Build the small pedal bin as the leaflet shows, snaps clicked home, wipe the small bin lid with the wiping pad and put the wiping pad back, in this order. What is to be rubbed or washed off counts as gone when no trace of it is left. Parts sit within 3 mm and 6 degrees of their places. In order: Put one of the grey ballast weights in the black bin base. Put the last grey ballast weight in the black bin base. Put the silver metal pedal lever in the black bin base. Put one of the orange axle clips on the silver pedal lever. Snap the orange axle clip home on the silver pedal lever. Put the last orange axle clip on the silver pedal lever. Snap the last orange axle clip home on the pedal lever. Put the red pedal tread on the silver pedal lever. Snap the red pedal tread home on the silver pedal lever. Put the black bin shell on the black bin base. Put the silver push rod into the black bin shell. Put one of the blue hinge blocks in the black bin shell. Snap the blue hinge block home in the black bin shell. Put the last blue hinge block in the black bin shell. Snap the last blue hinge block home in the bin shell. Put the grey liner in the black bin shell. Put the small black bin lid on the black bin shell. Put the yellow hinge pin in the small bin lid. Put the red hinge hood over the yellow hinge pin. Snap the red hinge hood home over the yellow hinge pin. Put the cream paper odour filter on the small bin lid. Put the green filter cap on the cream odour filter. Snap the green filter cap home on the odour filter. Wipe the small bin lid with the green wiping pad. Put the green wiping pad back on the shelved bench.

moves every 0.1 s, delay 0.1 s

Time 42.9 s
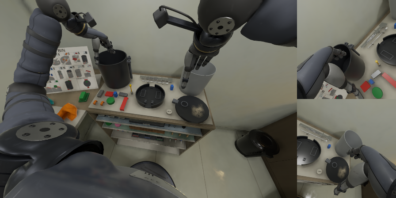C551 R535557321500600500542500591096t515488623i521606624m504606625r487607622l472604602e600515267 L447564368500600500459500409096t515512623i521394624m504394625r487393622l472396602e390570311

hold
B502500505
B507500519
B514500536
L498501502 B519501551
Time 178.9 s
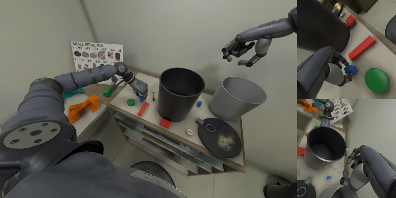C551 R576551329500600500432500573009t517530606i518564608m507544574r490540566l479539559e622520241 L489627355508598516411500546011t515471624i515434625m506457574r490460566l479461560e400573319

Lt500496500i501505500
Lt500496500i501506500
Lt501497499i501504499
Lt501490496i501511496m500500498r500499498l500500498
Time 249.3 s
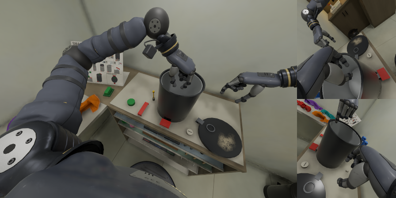C551 R590584318476597503422479559034t515512625i515578626m506544575r490540566l479539560e634548227 L532571320505600504407503537006t515468624i516438625m506456574r490460566l479461559e434550338

R528543495493506496500t500501500i500498500m500500499r500501500l500500499 L520510452499485497500t501495499i501504499m500500499r500500499l500500499
R527543496493505496500t500503500 L522523461499485497500t499504502i499495502m500500502r500500501l500500501
R526544496493505497500m500500501r500500501l500500501 L523534469500485497500t500505501i499496501r500500501
R526544496493506497500 L523540473500485497500r500500501
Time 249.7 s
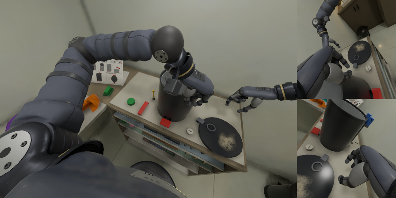C551 R603601315481598494426490567027t515517624i516574625m506544573r490540566l479539559e635551226 L541575300508599506401507515000t516463623i516442624m506456573r490460565l479461558e445545340

R525543496494506496500 L524541475500486496500
R518537497496504497500e498507506 L524542475500486496500
R509528499497502499500 L523541475501485496500e551530491
R503515500 L523541474501485496500
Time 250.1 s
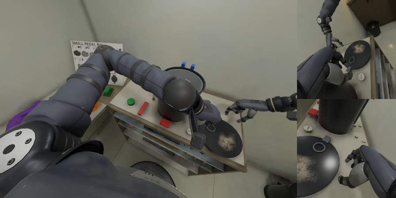C551 R614624313484598486432499573028t515517624i515576626m506544574r490540566l478539560e634559228 L553598287512599509401513491006t515469624i515438625m506456574r490460566l478461559e469559338

R500505499500500499500 L524542475500486497500
L524541476501486497500
L522541476501486497500e539542472
L516536482501490497500e521549473
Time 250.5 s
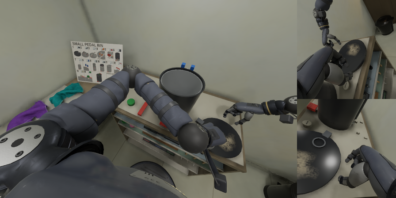C551 R614625313485598486432500573028t515517624i515576626m506544574r490540566l478539560e634559228 L563616275514598512406517470006t515469624i515438625m506456574r490460566l478461559e489575328

R500500500 L509529490501495498500e504546479
L503516497500498499500e498526489
L500505500500499500500e498509497
hold
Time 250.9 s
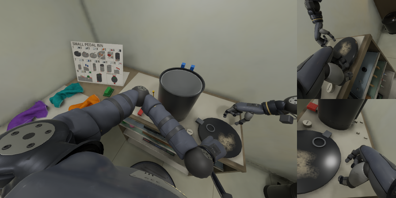C551 R614626313485598486432500573028t515517624i515576626m506544574r490540566l478539560e634559228 L567626271515598514409519463006t515469624i515438625m506456574r490460566l478461559e490588322

hold
R499508500 L501508501e495511497
R498516499 L501515502e490521494
R498516498 L501516503
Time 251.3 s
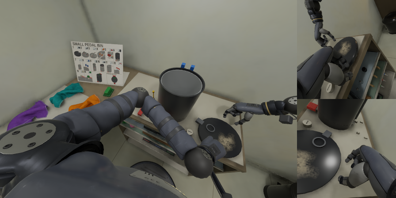C551 R614627313485598486432500573028t515517624i515576626m506544574r490540566l478539560e634560228 L567628272515598514409519463006t515469624i515438625m506456574r490460566l478461559e489590321

R497512498 L503512503
R496507496 L505507503
R495502495 L505502504
R495500495 L505499505
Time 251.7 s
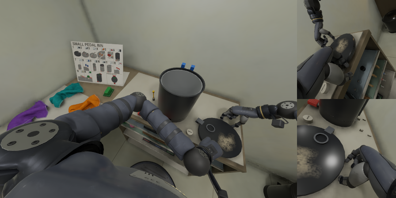C551 R613633311485598486432500574028t515517624i515576626m506544574r490540566l478539560e634562227 L569633273515598514409519463006t515469624i516440625m506456574r490460566l478461559e487595320

R494500496 L504499505
R495500497 L503500504i499493502
R496499497499499501500t502500500 L502498503i498489503
R497492497t503500500 L501491503i498487504
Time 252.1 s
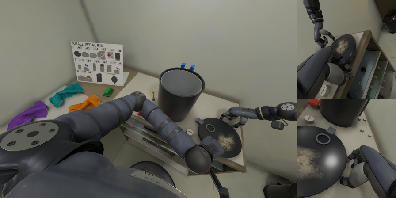C551 R612632311485598487433500574028t513517624i514577625m506544574r490540566l478539560e634562226 L570633274515598514409519463002t515469624i517447623m506456574r490460566l478461559e487594320

R497484498e501490498 L501483503i497485504
R497480498t504500500 L501480502i497483504e502499500
R497481498 L501481502i497482504e500506497
R497489497i502498500 L501488503i497481504e499506497
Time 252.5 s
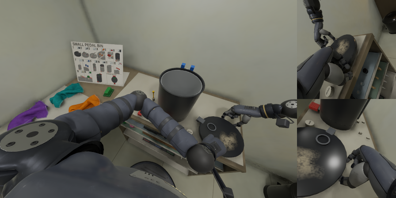C551 R612627310485598487432500574028t513518624i514577625m506544574r490540566l478539560e634559226 L570627274515598514409519463003t515469624i516445624m506456574r490460566l478461559e488593320

Li497480503
R496500498t505499501 L502498503i497479503
Li497478503
Ri503498500 Li496478503
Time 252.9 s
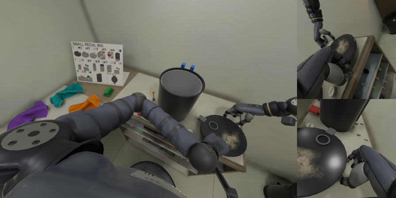C551 R612624311485598487433500574028t513517624i514577625m506544574r490540566l478539560e635558225 L570625274515598514409519463004t515469624i516443624m506456574r490460566l478461559e488595319

Rt506500500 Li496477503
R496498496 L502497504i496476503
R497488495499502501500t507500500 L500487506501502499500i496475503
R498478494499504501500 L499475508501505499500i496474503
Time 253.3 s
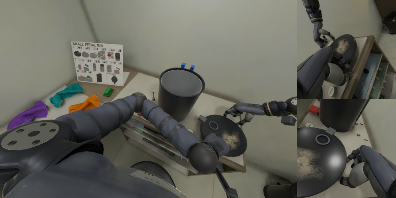C551 R612623310485598487433500574028t514517624i515577625m506544574r490540566l478539560e635557224 L570624274515598513409518464004t515469624i516442624m506456574r490460566l478461559e488594320

R499471492499505501500 L498468509500506499500i496474502
R499468492499506501500i503498500 L498466510500506500500i496473502e497479513
R499468492499506501500 L498465511501506500500i496473502e497477514
R499468492499506501500t508501500 L499465510501506499500i496472502
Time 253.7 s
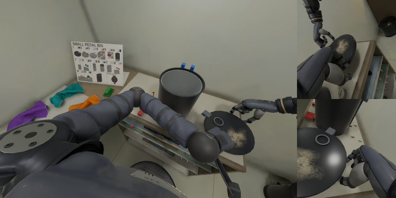C551 R614611309484598488440499580028t514517624i515576625m506544574r490540566l478539560e636554219 L568613276516598512406518472005t515469624i516441625m506456574r490460566l478461559e486589324

R498468492499506501500e500487486 L499465510500506499500
R497467492499506501500t508501500 L499465511500506500500i496471502
R497467492498506501500 L499465511500506500500i495471502
R497468492498505501500t509501500 L500465510500506499500i495470502
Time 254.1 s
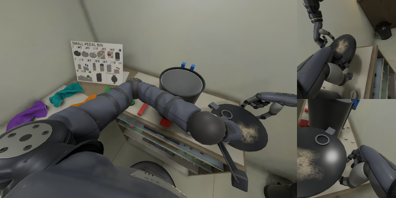C551 R615596307483598491449499586028t514517624i515576625m506544574r490540566l478539560e636548213 L566597278516598510403518482005t515469624i516441625m506456574r490460566l478461559e485580328

R497468492499505501500 L500465510500506499500
R496468492499506502500 L500465511501507499500i495470501e495477507
R495468492499507502500 L499465512501507499500i495470501
R493468493499507501500t510501500 L497466515500507500500i495469501
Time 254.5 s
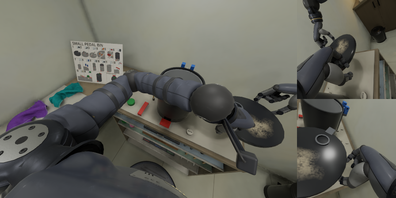C551 R617581304481598492460499591028t514517624i515577625m506544574r490540566l478539560e635544208 L565581282518598508402518494006t515469624i516440625m506456574r490460566l478461559e482570332

R488470496499508501500 L492469520500509500500
R483473500499510501500 L487472526500511499500i495468501
R477479504499511501500t510502500 L482478531500511499500
R472486507499511501500i502497500 L478484535500512499500i495468501
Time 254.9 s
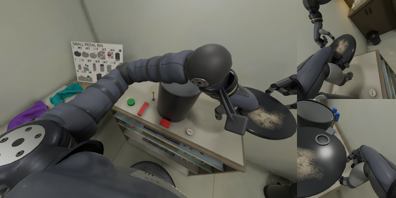C551 R615570304480598494472500596028t514517624i515577625m506544574r490540566l478539560e635542207 L560570289518598506402517507006t515469624i516440625m506456574r490460566l478461559e475566336

R469492509500511501500t511502500 L476491536500512500500i495467501
R467497511500511502500i503497500e498489509 L476495536500511500500
R467499512500511502500 L477497536499511499500i495467500
R466499511500510501500 L478498536499511499500
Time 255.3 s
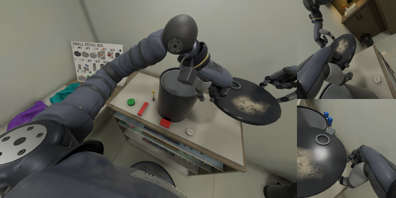C551 R606567308478598498490500600028t514517624i515576625m506544574r490540566l478539560e635539209 L549566303518598502404517524006t515469624i515439626m506456574r490460566l478461559e459568339

R465500511500510501500 L478499535500511500500i495468500
R464500512500510501500t511502500 L478499534500512500500
R464500512500511502500 L479499534500512500500
R464499512500511502500 L479499534500512499500
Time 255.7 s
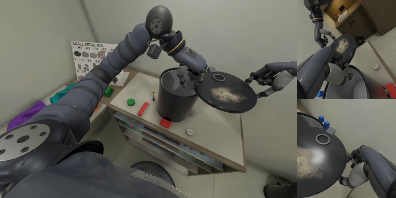C551 R594567313478598502507500600028t514517624i515576625m506544574r490540566l478539560e634535215 L537566319518598499410517541006t515469624i516439625m506456574r490460566l478461559e447572338

R464499513500510501500e492482525 L480499533500512499500i495467501
R463499513500510501500e489480528 L480499532500512500500
R462499513500511501500t512503500i503497501e487479530 L481499532500511500500i495467501
R462499513501511501500 L482499531500511500500
